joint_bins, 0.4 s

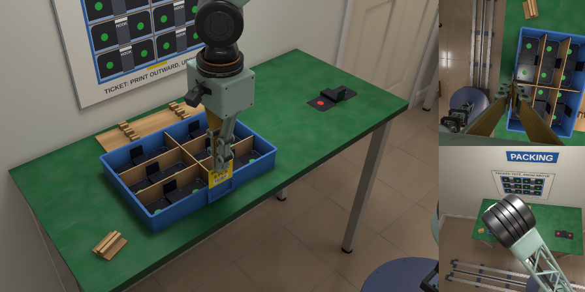R joints -50 39 119 0 22 -39, 460 508 121, 0 0 -100, 100 -3 0, 0. Torso joints 154. Camera -104 962 758, 60 -48 -63, -63 -78 -1

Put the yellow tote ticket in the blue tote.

128 131 128 128 125 128 0 128
